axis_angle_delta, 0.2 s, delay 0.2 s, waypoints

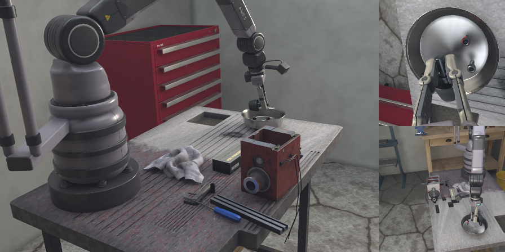R 422 380 76, 21 19 -96, -24 -94 -24, 9. Camera 289 -806 441, -8 94 -34, 100 6 -6

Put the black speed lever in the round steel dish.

position: 0.0 0.0 -1.0; gripper: 0.1
